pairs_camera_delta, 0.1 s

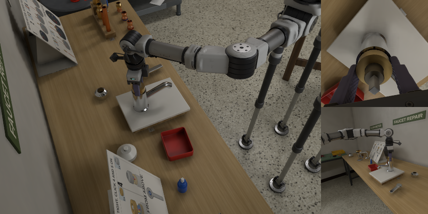R -84 -76 1239, 5 63 78, 15 -78 61, 50. Base. Camera 1068, -4 -63 -78

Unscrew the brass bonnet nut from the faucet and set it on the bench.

position x=-1 y=+0 z=-2 rotation rx=-1.8 ry=-17.8 rz=-21.6 grip=-10 | base forward=+0 left=+0 turn_left=+0.0
